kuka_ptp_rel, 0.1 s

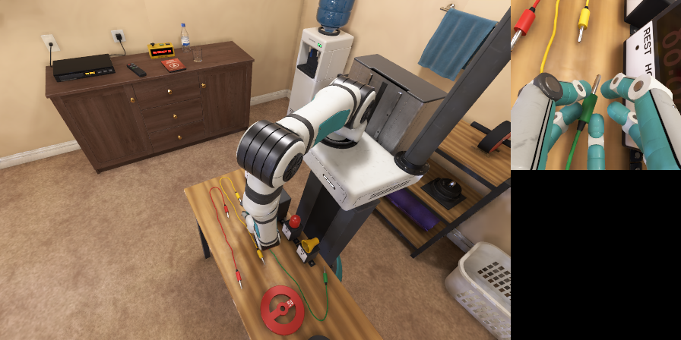R joints -25 76 117 -59 42 -57, 277 -55 64, -21 -73 -65, -86 45 -23, 27, tips 0 -21 147, 21 -6 146, 12 17 146, -13 18 147, -22 -7 147. Torso joints 845. Base. Camera 555 425 931, -32 -60 -73, -91 41 6

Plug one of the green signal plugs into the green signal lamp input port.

PTP_REL {A1 4.27, A2 -0.43, A3 -0.81, A4 1.26, A5 0.75, A6 -2.18}
GRIP(25.5)
SET_little({little_x 0.7, little_y -0.1, little_z -0.9})
